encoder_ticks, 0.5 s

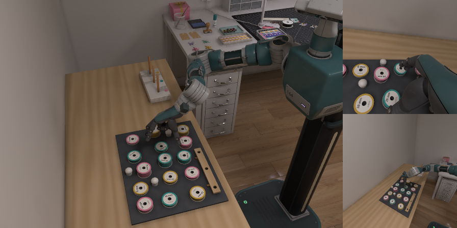R joints 68 37 -67 109 36 -93 102, 597 -74 145, 18 27 -94, 82 -57 0, 96, tips 15 -12 123, 24 105 124, 6 106 125, -10 40 66, -21 39 60. Torso joints 656. Base. Camera 825 700 948, -25 -72 -64, -94 34 -3
2816,2472,1282,3293,2455,995,3208,96,15,-12,123,24,105,124,6,106,125,-10,40,66,-21,39,60,656,0,0,2048

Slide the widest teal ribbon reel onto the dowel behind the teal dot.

2782,2480,1269,3294,2423,1022,3219,81,15,-1,124,24,93,126,6,94,125,-10,40,66,-21,39,60,656,0,0,2048
